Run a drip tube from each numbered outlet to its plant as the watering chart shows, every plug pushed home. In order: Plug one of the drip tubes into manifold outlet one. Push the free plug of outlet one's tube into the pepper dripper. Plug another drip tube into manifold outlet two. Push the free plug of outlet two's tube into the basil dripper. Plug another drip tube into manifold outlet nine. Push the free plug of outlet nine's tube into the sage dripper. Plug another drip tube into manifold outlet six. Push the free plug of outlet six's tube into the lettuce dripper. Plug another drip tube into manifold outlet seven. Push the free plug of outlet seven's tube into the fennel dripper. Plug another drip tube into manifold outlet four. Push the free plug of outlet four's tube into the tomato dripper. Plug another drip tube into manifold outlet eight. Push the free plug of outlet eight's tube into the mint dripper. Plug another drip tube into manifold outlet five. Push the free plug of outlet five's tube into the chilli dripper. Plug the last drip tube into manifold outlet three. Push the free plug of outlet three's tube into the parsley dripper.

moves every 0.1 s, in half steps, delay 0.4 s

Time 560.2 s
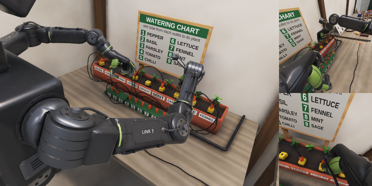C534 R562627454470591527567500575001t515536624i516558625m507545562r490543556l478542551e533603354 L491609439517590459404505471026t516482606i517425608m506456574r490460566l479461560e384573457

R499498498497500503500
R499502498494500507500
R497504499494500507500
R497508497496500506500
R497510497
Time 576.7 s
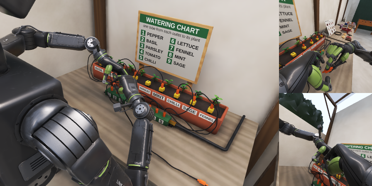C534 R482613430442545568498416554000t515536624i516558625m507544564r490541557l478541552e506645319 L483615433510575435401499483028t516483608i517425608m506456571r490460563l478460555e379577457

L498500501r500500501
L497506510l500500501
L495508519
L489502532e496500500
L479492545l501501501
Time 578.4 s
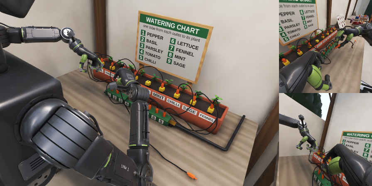C534 R480617447449569552503441580001t515536624i516558625m507545563r490542556l478542551e509639339 L443618465513583446405495470026t516482607i516425608m506456574r490460566l479461560e348575449

R527506554464510497500e521424569 L489498504
R530508555464512497500e505426569
R530508555464512497500
R526510550467510498500
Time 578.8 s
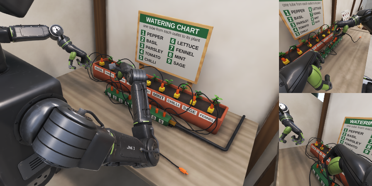C534 R483620460455582535509465593001t515536624i516558625m507545563r490542556l478542551e517625354 L431619472513585449406494465026t516482607i516425608m506456574r490460566l479461560e341575446

R522520539473508498500
R517536528480506497500
R510552515489504498500
R503564503
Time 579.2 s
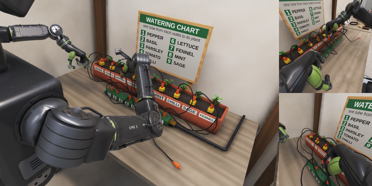C534 R490623471458589515517491598001t516536624i516558625m507545563r490542556l478542551e515609369 L431619473513585449406494465026t516482607i516425608m506456574r490460566l479461560e341574446

R500566494
R498562488
R497554486
R496546484
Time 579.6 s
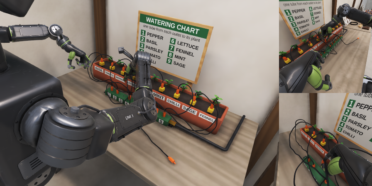C534 R492634476459591507519502598001t516536624i516558625m507545563r490542556l478542551e511607374 L431619473513585449406494465026t516482607i516425608m506456574r490460566l479461560e341574446

R497534486
R498524488
hold
R500502496
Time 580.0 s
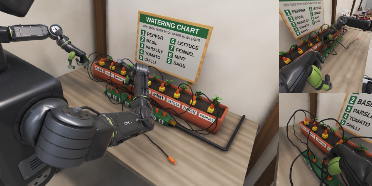C534 R492646473459591507519501598001t516536624i516558625m507545563r490542556l478542551e510614370 L431619473513585449406494465026t516482607i516425608m506456574r490460566l479461560e341574446

hold
hold
hold
hold
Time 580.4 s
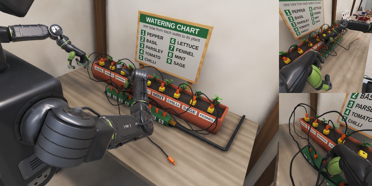C534 R491650472459591507519501598001t516536624i516558625m507545563r490542556l478542551e509616369 L431619473513585449406494465026t516482607i516425608m506456574r490460566l479461560e341574446

hold
R500496496
hold
R501496497
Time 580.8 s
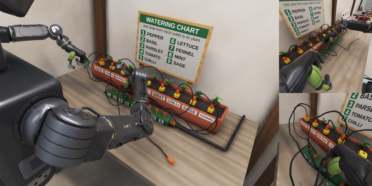C534 R491650472459591507519501598001t516536624i516558625m507545563r490542556l478542551e509616369 L431619473513585449406494465026t516482607i516425608m506456574r490460566l479461560e341574446

R501496497
R501496497500500500500
hold
hold
hold
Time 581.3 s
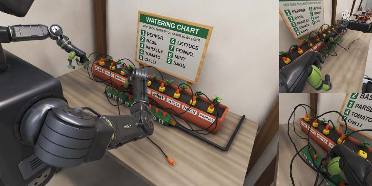C534 R492650472459591507519501598001t516536624i516558625m507545563r490542556l478542551e510616369 L431619473513585449406494465026t516482607i516425608m506456574r490460566l479461560e341574446

hold
R500498496501500508500
R502498495503500518500
R505500496504500520500
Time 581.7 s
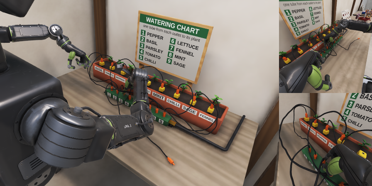C534 R492650472459591507519501598001t516536624i516558625m507545563r490542556l478542551e510616369 L431619473513585449406494465026t516482607i516425608m506456574r490460566l479461560e341574446

R503500497505500517500
R500498496502500512500
hold
R501498497
